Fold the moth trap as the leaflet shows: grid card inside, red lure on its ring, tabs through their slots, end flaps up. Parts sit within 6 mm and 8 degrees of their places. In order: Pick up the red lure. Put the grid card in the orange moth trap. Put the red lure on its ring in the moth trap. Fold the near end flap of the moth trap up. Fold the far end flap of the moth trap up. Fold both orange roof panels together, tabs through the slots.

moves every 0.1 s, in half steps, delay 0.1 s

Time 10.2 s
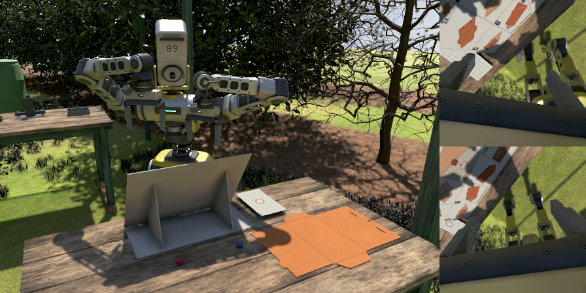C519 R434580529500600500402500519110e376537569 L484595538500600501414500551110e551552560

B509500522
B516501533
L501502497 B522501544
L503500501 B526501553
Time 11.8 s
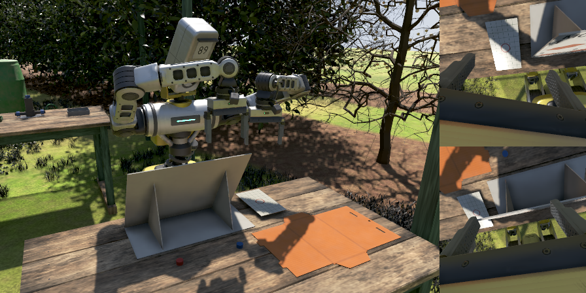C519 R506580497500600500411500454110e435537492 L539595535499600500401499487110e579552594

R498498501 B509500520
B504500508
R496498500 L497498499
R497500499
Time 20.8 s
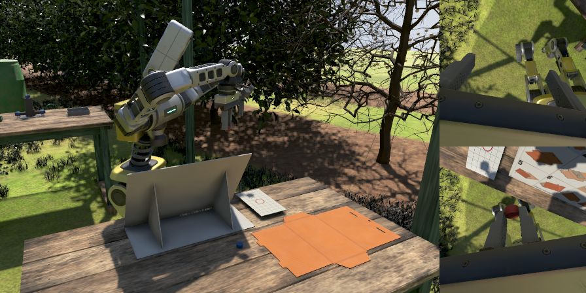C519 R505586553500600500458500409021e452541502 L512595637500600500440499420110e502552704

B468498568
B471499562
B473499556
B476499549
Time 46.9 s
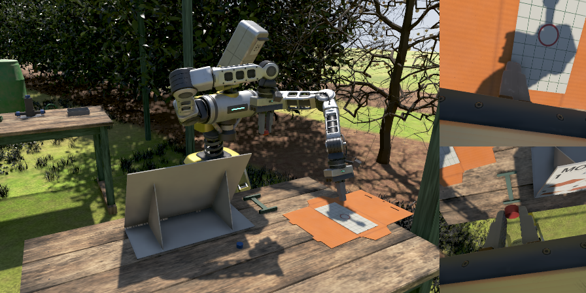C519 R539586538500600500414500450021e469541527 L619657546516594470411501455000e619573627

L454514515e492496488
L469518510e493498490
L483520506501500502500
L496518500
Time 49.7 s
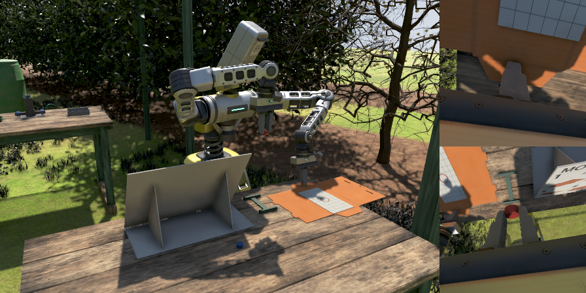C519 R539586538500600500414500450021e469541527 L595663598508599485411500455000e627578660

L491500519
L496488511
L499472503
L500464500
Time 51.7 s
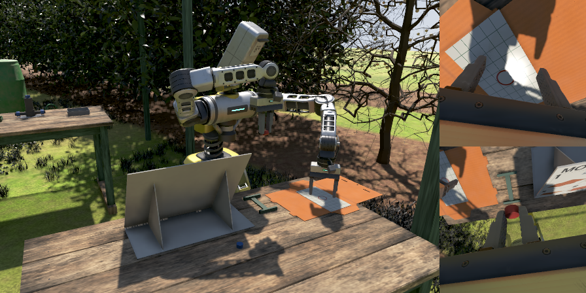C519 R540586538500600500414500450021e469542528 L603656552499600498405500530079e617577622

L513516448501520497500
L509520463501510497500
L507512481
L502504495
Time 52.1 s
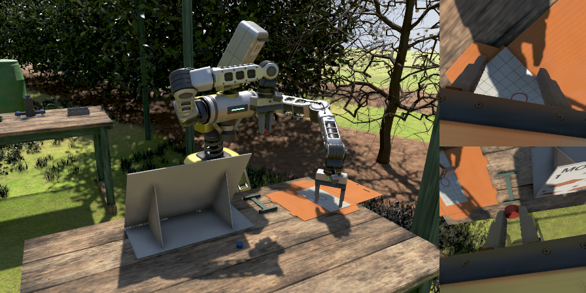C519 R540586538500600500414500450021e469541527 L605659541500600501410500543079e609582610

L502500499498500501500
hold
hold
L501512502
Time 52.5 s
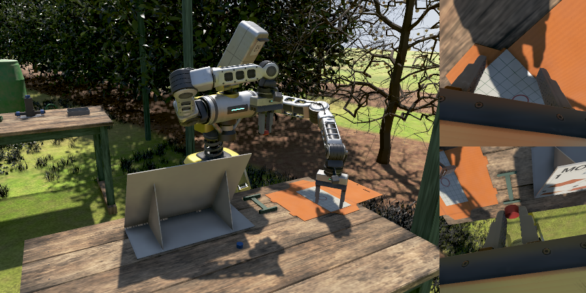C519 R540586538500600500414500450021e469541527 L605660541500600500410500543079e608583610

L503522503
L503522503
L501514502
L502506504
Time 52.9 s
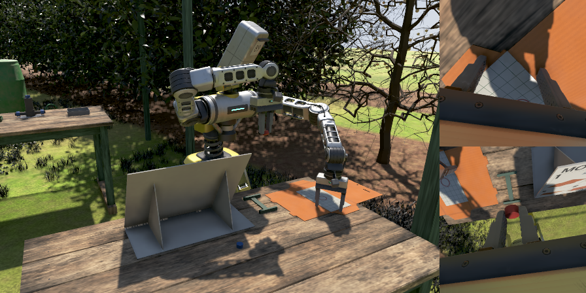C519 R540586538500600500414500450021e469541527 L606663541500600500410500543079e608585610

L502502508
L502500514
L503500516
L502500519
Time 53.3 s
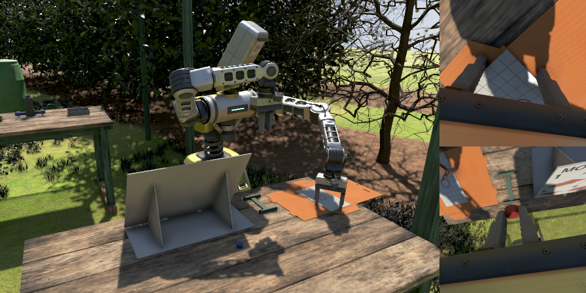C519 R540586538500600500414500450021e469541527 L606664544500600500410500543079e609585611

L503500521
L502500519
L503500516
L501500513
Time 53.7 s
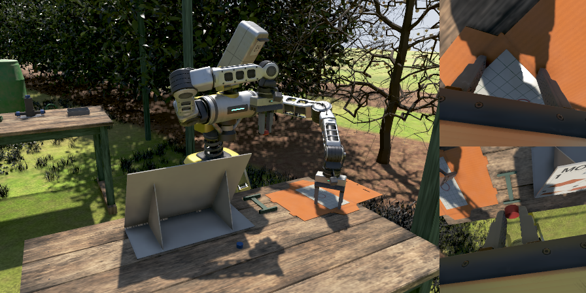C519 R540586538500600500414500450021e469541527 L607664548500600500410500543079e612584615

L502500508
hold
hold
L498494496
L497486493
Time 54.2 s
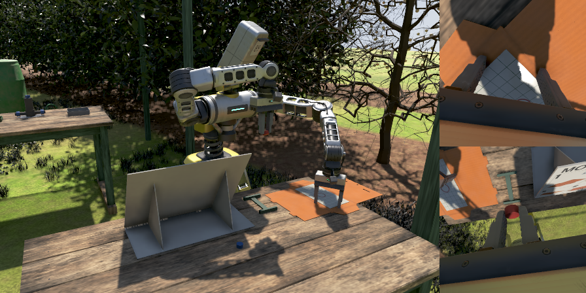C519 R540586538500600500414500450021e469541527 L607664549500600500410500543079e613584617

L497474493
L497466495e499474498
L499474498e501482497
Le498496501
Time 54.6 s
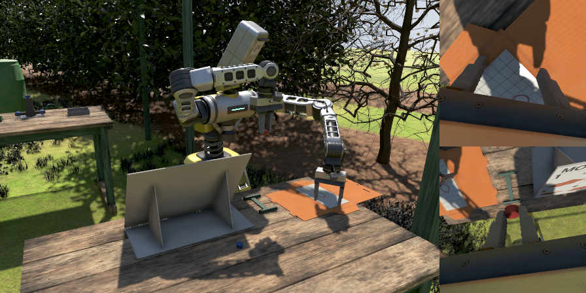C519 R540586538500600500414500450021e469541527 L606659548500600500410500543079e613581616

hold
hold
R524520513504508500500 L493488528504490498531
R550542523509516500500 L484476556506476499500
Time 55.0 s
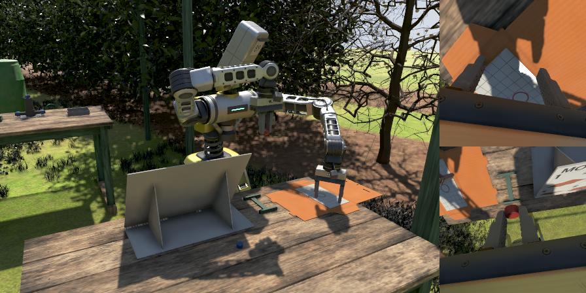C519 R540586538500600500413500450021e469541527 L606658548500600500410500543079e613580616

R562554529513522500500 L479478578509464500500
R564556530517526499500 L475486589512456501500e527470549
R565558532517530499500 L471492595513454500500
R565556532517530499500 L470496598513452500500
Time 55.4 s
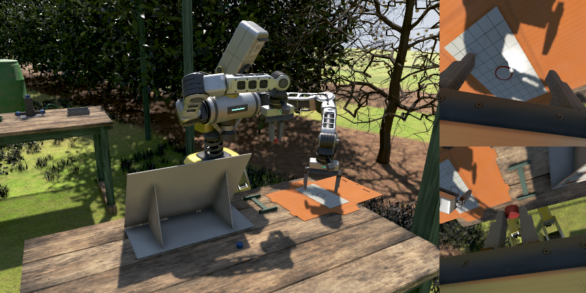C519 R552596544501599510407504464021e480545527 L601653563499600506402498520110e619574626

R565556532518530496500 L470500598513452500500
R565558532518530496500e548530504 L471502595514452502500e519490551
R564558530517530499500 L470504593514454502500e516494550
R566556529517530499500 L473506590513456500500e515496551
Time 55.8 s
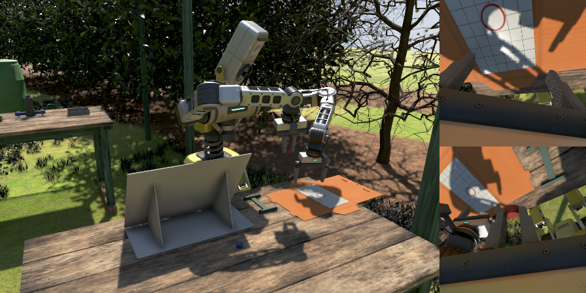C519 R566609551505597523401508488021e492552527 L594653584495599514401498484110e623571638

R564558530519530498500 L475512580512460501500
R564560528519530498500 L477514566509466500500
R564558528517530499500 L485518549506480499500
R564558530516530497500 L491520533504490500500
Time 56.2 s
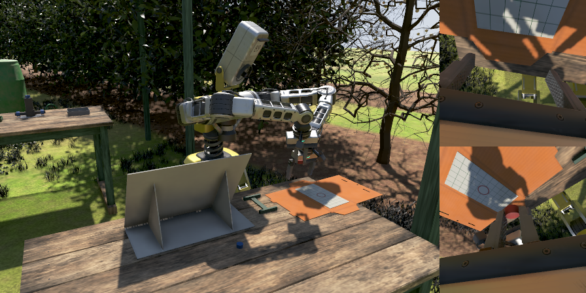C519 R580622558512593534401508512021e503561529 L588655601489597520411500455110e626571648

R564560528516530497500 L495514518
R563562526517530499500
R560564525519530498500
R557564524519530498500
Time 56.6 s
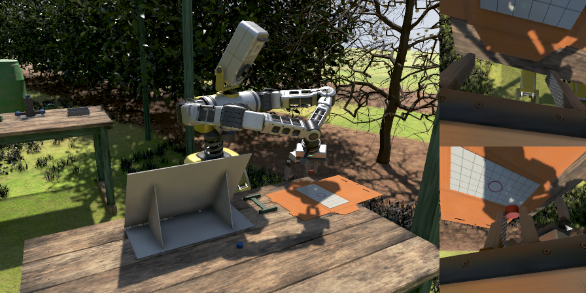C519 R594635565521588542406505535021e512573533 L587658606488597521413500451110e626573650

R551560520514528498500
R543556517513522499500
R528550513508512498500
R517540508
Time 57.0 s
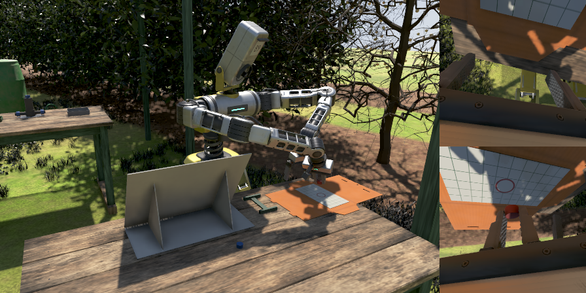C519 R605649570530582548415500553021e519585539 L587658606488597521413500451110e626573650

R507522501
hold
hold
R500500500
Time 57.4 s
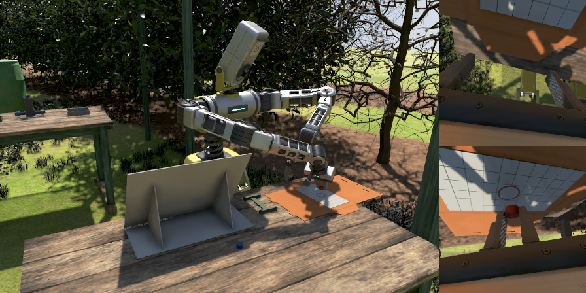C519 R607654571531582548416500555021e521589542 L587658606488597521413500451110e626573650

R500502500
R500516500
R502528499
R500528500
R500522500
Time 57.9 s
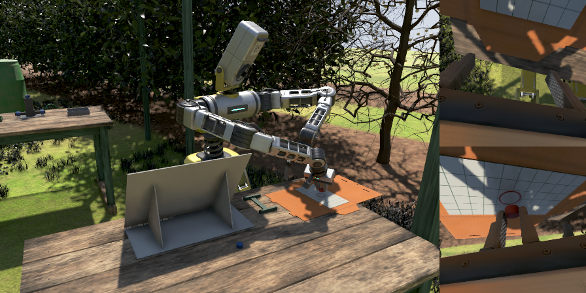C519 R607658571532582548416500555021e521592543 L587658606488597521413500451110e626573650

R500514500
R501510502
R500504500
hold
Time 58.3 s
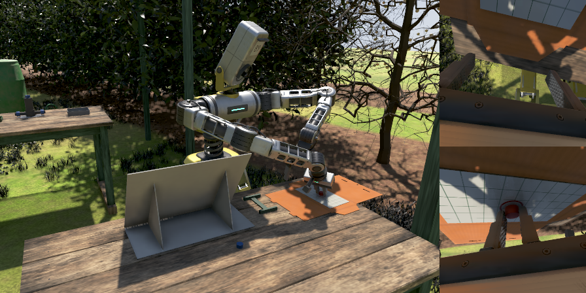C519 R607661571531582548416500555021e522594544 L587658606488597521413500451110e626573650

hold
hold
R500500500500500500539
hold
hold
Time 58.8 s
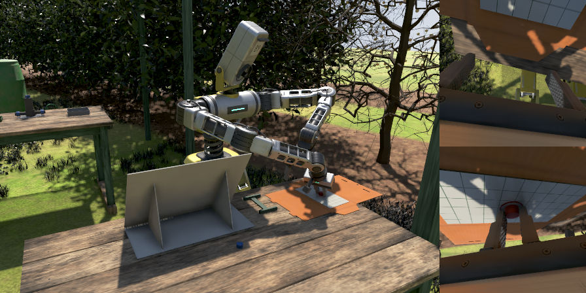C519 R607661571531582548416500555025e521594544 L587658606488597521413500451110e626573650

hold
R500496500
R500488500
R500484500495500503500
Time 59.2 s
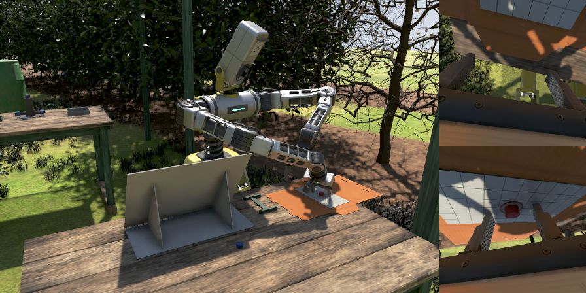C519 R607661571531582548416500555060e521594544 L587658606488597521413500451110e626573650

R501486502488496508500
R502490504484494512500
R503492501480494514500
R502494499484494509500
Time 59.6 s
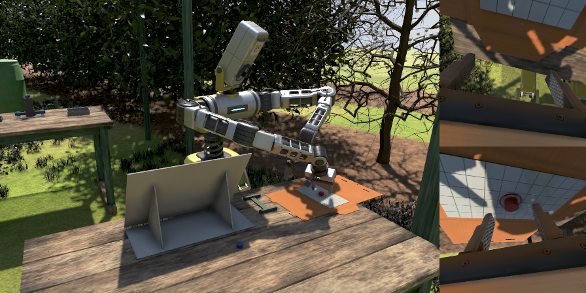C519 R608658571526587542415500553060e524589546 L587658606488597521413500451110e626573650

hold
R500500500498500501500
hold
hold
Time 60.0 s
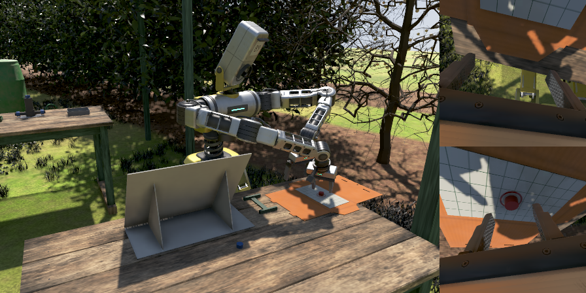C519 R608657571522591537414500551060e527587549 L587658606488597521413500451110e626573650

R500514500 L501514497
R500526500 L504526494
R500528500 L502528495
R501524502 L501522497
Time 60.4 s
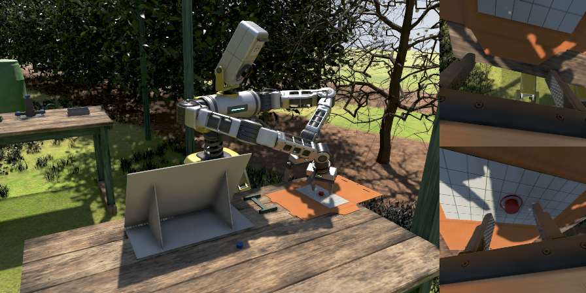C519 R608660571522591536414500551060e527589550 L587661605488597521413500451110e626575649

R502522504 L500516500
R502522504 L500512500
R502524504 L502508499
hold
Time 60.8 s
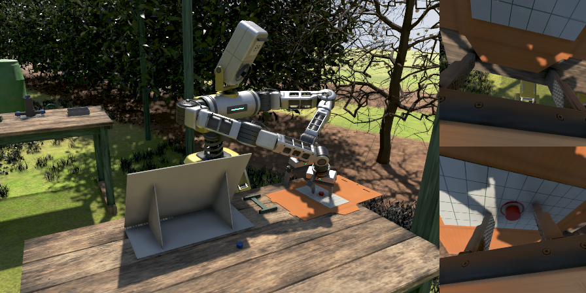C519 R608662571522590537414500551060e527591551 L587664605488597521413500451110e626576648

hold
L502508499500500500478
hold
hold
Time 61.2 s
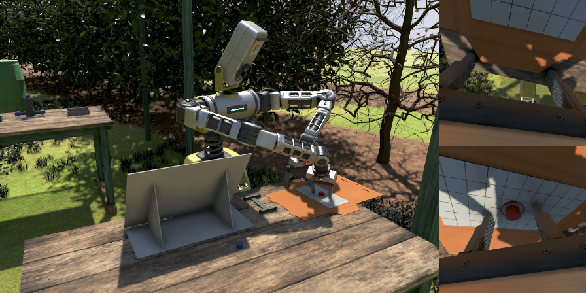C519 R608662571522591537414500551060e528592551 L587664605488597521413500451098e626577648

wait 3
L505504496
L506502493
L506496493
L507492492
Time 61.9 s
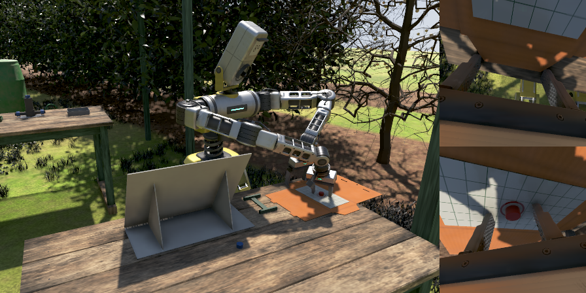C519 R608662571522591537414500551060e528592551 L587664605488597522413500451093e626577648

L507488490
L508486490e499482498
L508486488e499482498
L508486488e498492501
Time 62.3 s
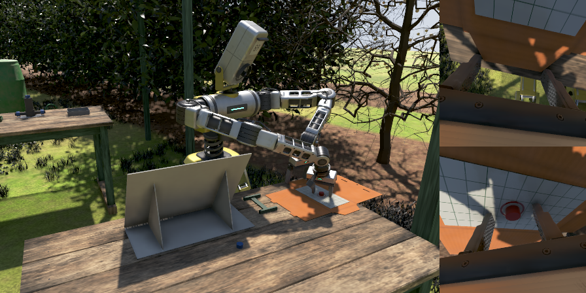C519 R608662571522591536414500551060e528591552 L587662605488597522413500451092e626575648

Re504508505 L508490488e498496501
hold
hold
hold
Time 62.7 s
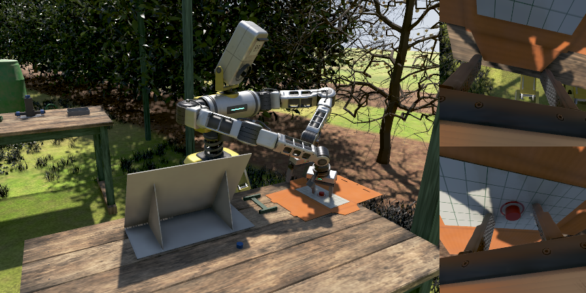C519 R608662571522591537414500551060e528591552 L587660605488597522413500451092e626574648

L505500491497500499511
hold
hold
hold
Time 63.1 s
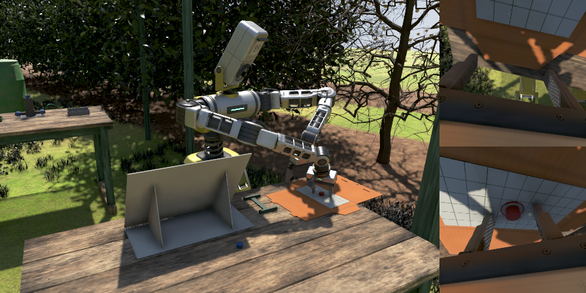C519 R608662571522590537414500551060e528591552 L588660604488597521413500451103e626574648

hold
L496502511
L491502519
L490506522
L491510519
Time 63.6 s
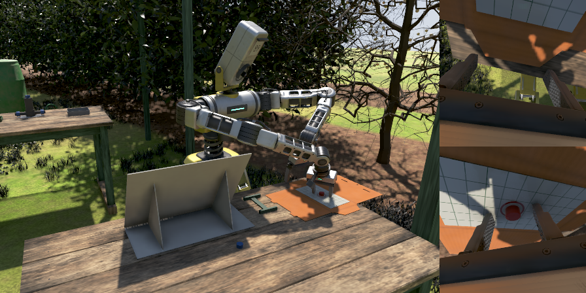C519 R608662571522590537414500551060e528591552 L587660606488597521413500451103e626574649

hold
hold
L502502499
hold
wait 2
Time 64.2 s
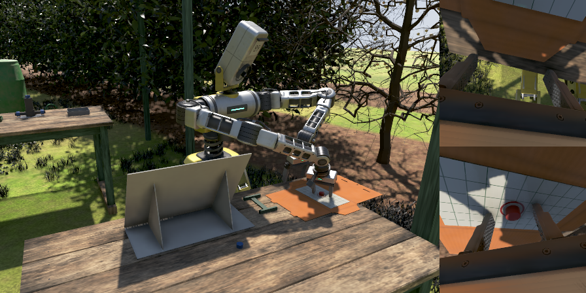C519 R608662571522590537414500551060e528591552 L585662608488597521413500451103e626575651

L504502498
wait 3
R498524505 L503508497500498500460
L503514492500498500460
L503512492500498500462
L506508493
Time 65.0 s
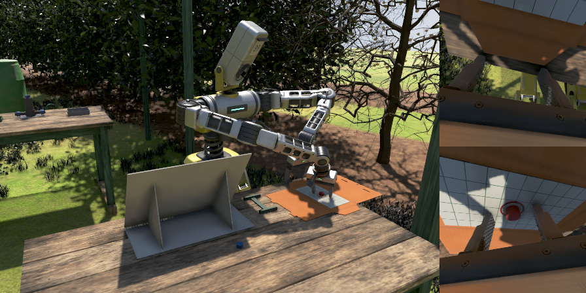C519 R608662571522590537414500551060e528591552 L586663608488597521413500450067e626576650

L506504493
L505502491
L506494489
L506486489
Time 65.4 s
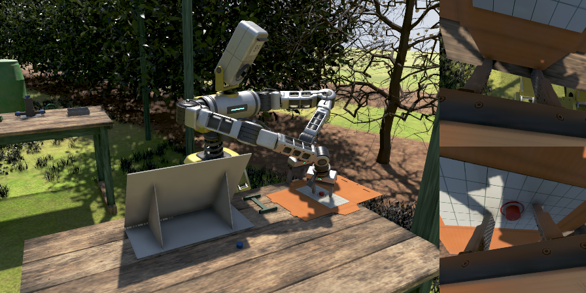C519 R608662571522590537414500551060e528591552 L586664607488597521414500450060e626576649

L509484485
L509484482
L510484480
L512486479
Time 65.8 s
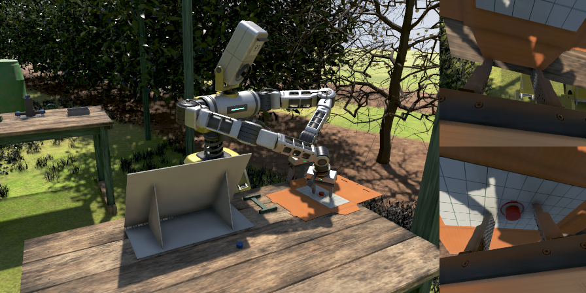C519 R608662571522590537414500551060e528591552 L587661606488597522413500450060e626575649

L513488476
L512490474
L512496474
L513502476
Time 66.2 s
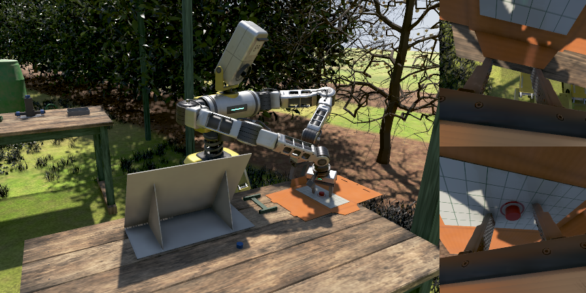C519 R608662571522590537414500551060e528591552 L588657603488597522413500450060e626573648

R498520505 L513504476494500496500
R497518503 L513504476489500494500
R497516503 L513506476486500493500e500492500
L513508476489500494500
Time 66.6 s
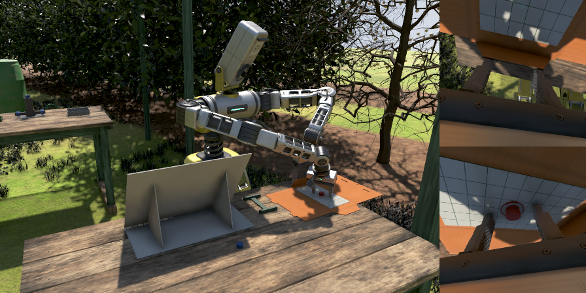C519 R608662571522590537414500551060e528591551 L590657599490598518413500450060e626573647

L513514476489500494500
L512518479489500494500
L509520487489500494500
L507520492
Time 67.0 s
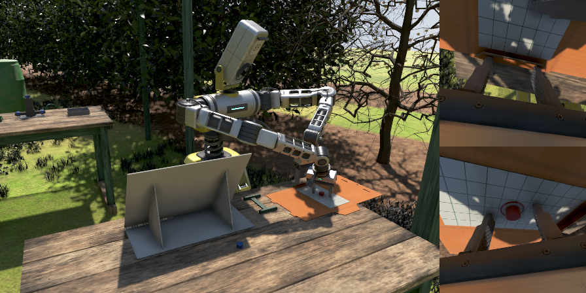C519 R608662571522590537414500551060e528590552 L593659595494599510413500450060e626573647

L505516496497500499500
L503512497
L502508499
L502506499
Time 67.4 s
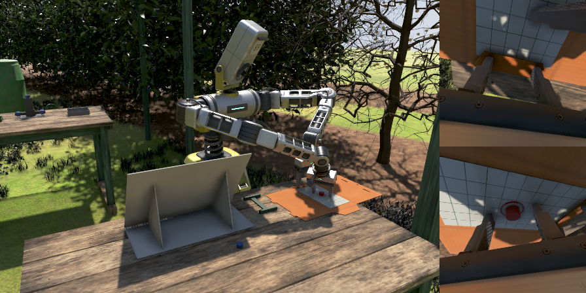C519 R608662571522590537414500551060e528590552 L594662593496600506413500450060e626574646

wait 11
L502504499
L500494504
L497484508
L493480514500500500500
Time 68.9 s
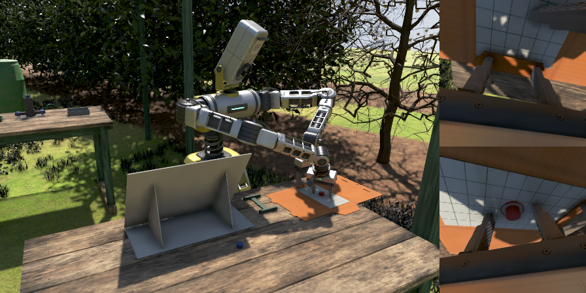C519 R608662571522590537414500551060e528590552 L594662594496600506413500450060e626574647

R497514503 L491480518
R496506502 L489480523
R496494500 L488478526
R496474500 L490470520
